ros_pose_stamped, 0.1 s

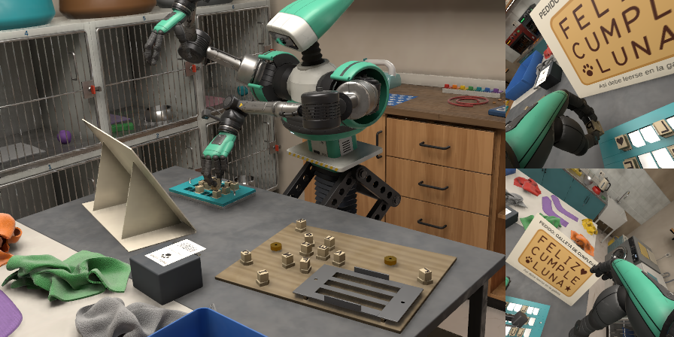R 479 -131 425, 0 0 -100, 100 0 0, 96, tips 15 -12 123, 21 106 124, 4 106 125, -13 107 122, -28 104 102. L 466 49 90, 1 0 -100, -93 -37 -1, 15, tips 15 -31 124, 23 -62 125, 7 -61 125, -11 -43 56, -22 -42 51. Base. Camera 1272 1498 667, -52 -80 -32, -83 56 -6
right_pose: {position: {x: 0.4790, y: -0.1309, z: 0.4250}, orientation: {x: 0.707, y: 0.707, z: -0.001, w: 0.000}}
right_gripper: {position: 0.0960}
right_thumb: {thumb_x: 0.0149, thumb_y: -0.0120, thumb_z: 0.1231}
right_index: {index_x: 0.0211, index_y: 0.1056, index_z: 0.1242}
right_middle: {middle_x: 0.0039, middle_y: 0.1063, middle_z: 0.1253}
right_ring: {ring_x: -0.0125, ring_y: 0.1067, ring_z: 0.1216}
right_little: {little_x: -0.0281, little_y: 0.1044, little_z: 0.1022}
left_pose: {position: {x: 0.4661, y: 0.0488, z: 0.0897}, orientation: {x: -0.828, y: 0.561, z: -0.003, w: 0.003}}
left_gripper: {position: 0.0150}
left_thumb: {thumb_x: 0.0151, thumb_y: -0.0314, thumb_z: 0.1238}
left_index: {index_x: 0.0234, index_y: -0.0616, index_z: 0.1254}
left_middle: {middle_x: 0.0068, middle_y: -0.0612, middle_z: 0.1248}
left_ring: {ring_x: -0.0105, ring_y: -0.0429, ring_z: 0.0559}
left_little: {little_x: -0.0219, little_y: -0.0419, little_z: 0.0510}
base: {forward: 0.0000, left: 0.0000, turn_left: 0.000}

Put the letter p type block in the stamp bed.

right_pose: {position: {x: 0.4793, y: -0.1312, z: 0.4246}, orientation: {x: 0.707, y: 0.707, z: -0.001, w: 0.000}}
left_pose: {position: {x: 0.4365, y: -0.0116, z: 0.0829}, orientation: {x: -0.804, y: 0.595, z: -0.002, w: -0.002}}
left_gripper: {position: 0.0000}
left_thumb: {thumb_x: 0.0162, thumb_y: -0.0470, thumb_z: 0.1189}
left_index: {index_x: 0.0221, index_y: -0.0540, index_z: 0.1230}
left_middle: {middle_x: 0.0063, middle_y: -0.0543, middle_z: 0.1218}
left_ring: {ring_x: -0.0107, ring_y: -0.0426, ring_z: 0.0558}
left_little: {little_x: -0.0215, little_y: -0.0419, little_z: 0.0512}
